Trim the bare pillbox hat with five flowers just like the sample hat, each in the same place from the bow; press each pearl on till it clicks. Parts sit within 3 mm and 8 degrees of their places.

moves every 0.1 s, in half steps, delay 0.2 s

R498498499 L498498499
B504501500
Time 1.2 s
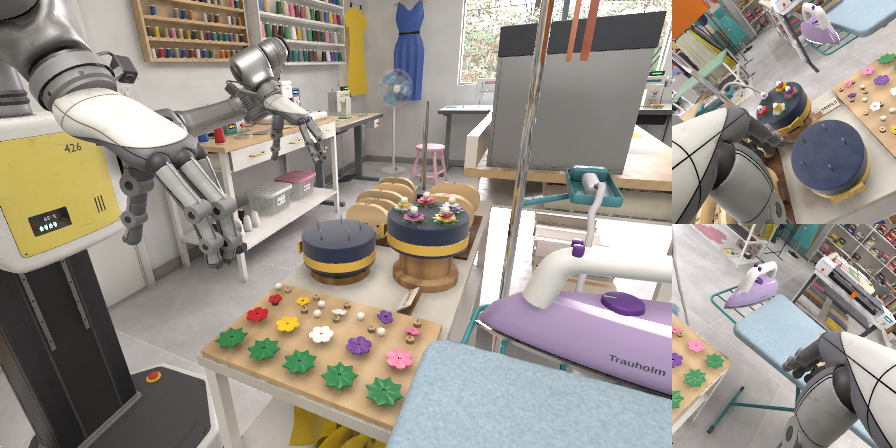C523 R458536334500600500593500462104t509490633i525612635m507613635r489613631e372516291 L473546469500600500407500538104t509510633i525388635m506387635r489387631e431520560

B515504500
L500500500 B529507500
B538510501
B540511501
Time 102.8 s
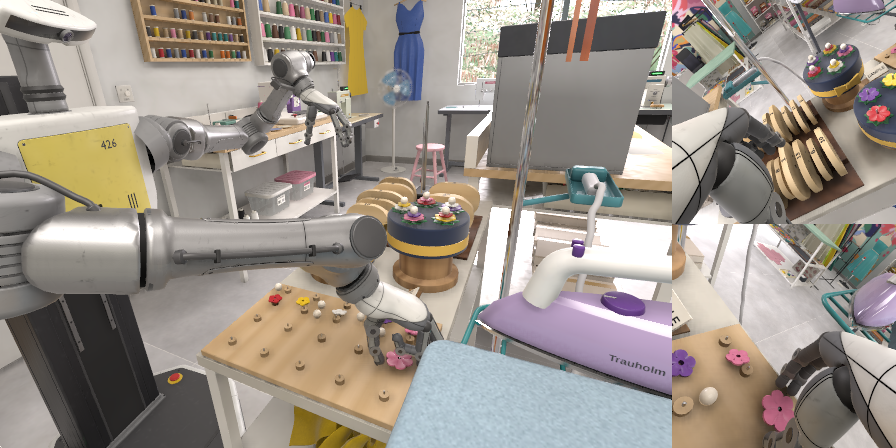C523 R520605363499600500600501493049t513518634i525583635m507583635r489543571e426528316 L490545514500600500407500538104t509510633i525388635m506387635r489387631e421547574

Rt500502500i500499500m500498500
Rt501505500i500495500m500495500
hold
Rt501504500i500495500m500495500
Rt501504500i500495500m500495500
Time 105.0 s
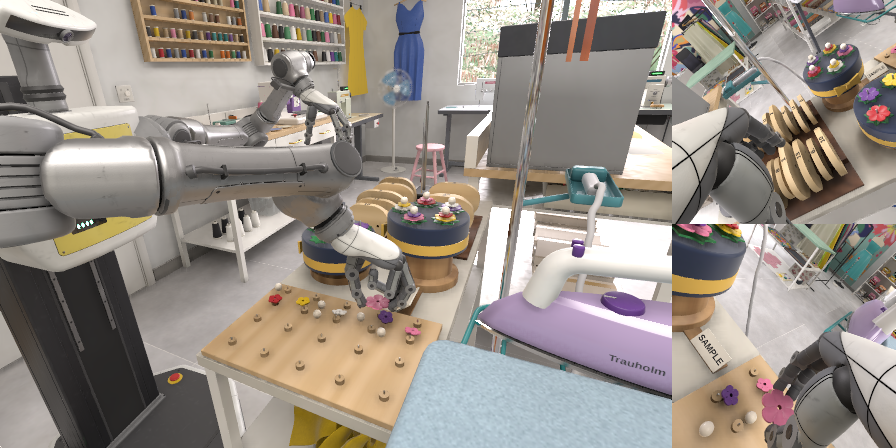C523 R510587384500600501599500488034t514525634i526575636m506575635r489546561e430513323 L490545514500600500407500537104t509510633i525388635m506387635r489387631e421547574

R455470603499504502500t500512498
R455472603499504502500t500512498
R452474605500504500500t500512498
R454474605500504500500t500512497
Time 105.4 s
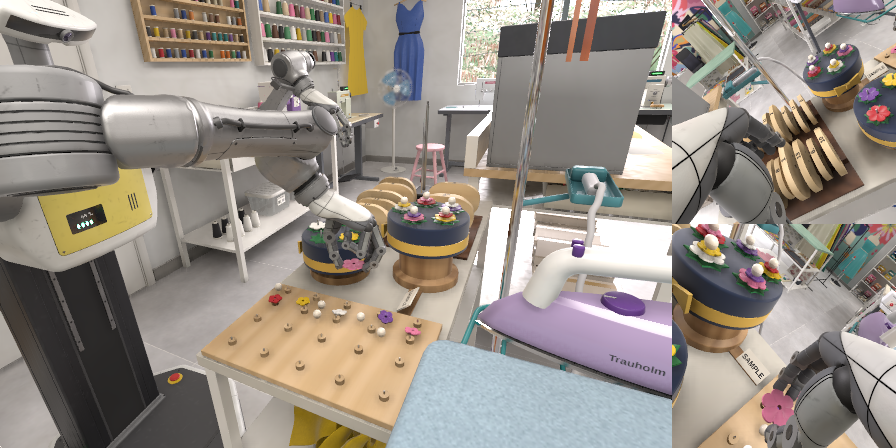C523 R501581406500600500599500485034t514525634i526575636m506575635r489546560e436507336 L490545514500600500407500537104t509510633i525388635m506387635r489387631e421547574

R455478603500504500500t500512497
R458484594499504502500t500512497
R464490579500504500500t500512498
R473498557500504500500t500512498
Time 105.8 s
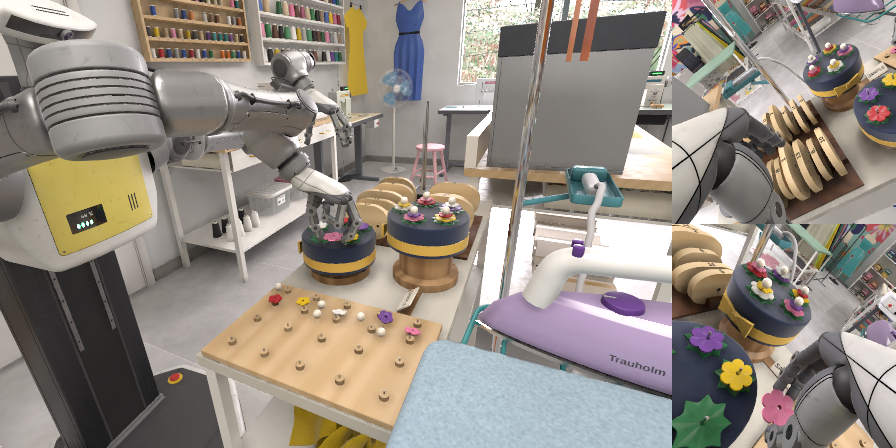C523 R492576427500600500598500482034t514525634i526575636m506575635r489546560e440503352 L490545514500600500407500537104t509510633i525388635m506387635r489387631e422547574

R480502538t499512498
R491506518500502500500t499512498
R496506505t499512498
Rt499512497
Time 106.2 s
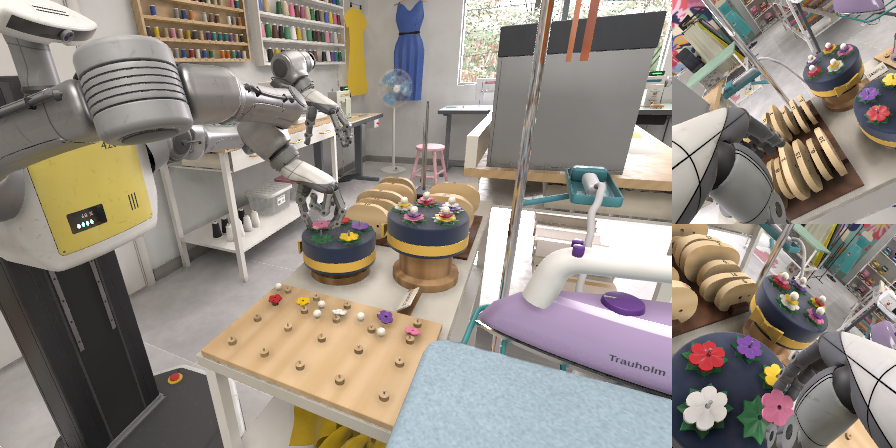C523 R487576438500600500598500480034t514525634i526575636m506575635r489546560e442503361 L490545514500600500407500537104t509510633i525388635m506387635r489387631e422547574

Rt499512497
Rt499512497
Rt499512498
R496500499t499512498
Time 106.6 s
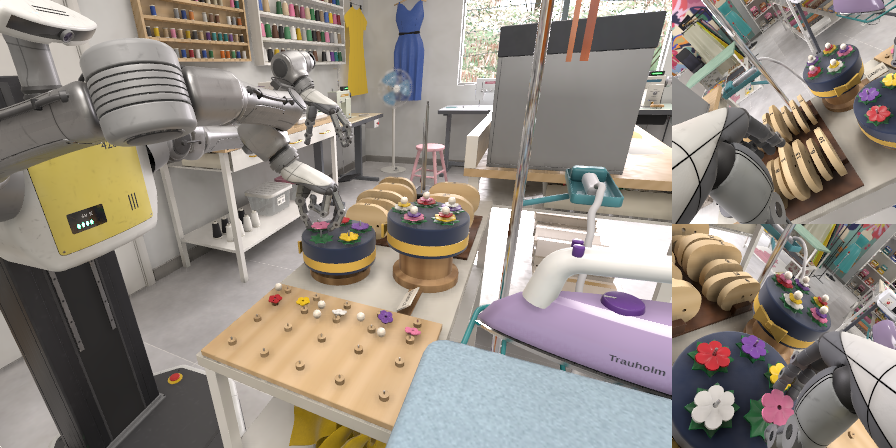C523 R487577438500600500598500480034t514525634i526575636m506575635r489546560e442503361 L490545514500600500407500538104t509510633i525388635m506387635r489387631e422547574

R496502499500496500500t499512498
R497504497500492500500t499512497
R497504497t499512497
R497506497t499512497
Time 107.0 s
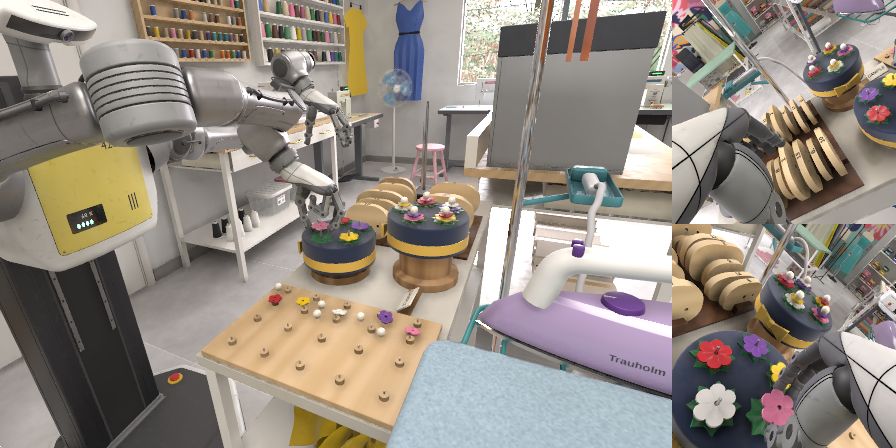C523 R487578438500600500598500482034t514525634i526575636m506575635r489546560e442503361 L490545514500600500407500537104t509510633i525388635m506387635r489387631e422547574

R498508499t499512498
R498510499t499512498
R496510499t499512498
R496510499t499512498m501495499
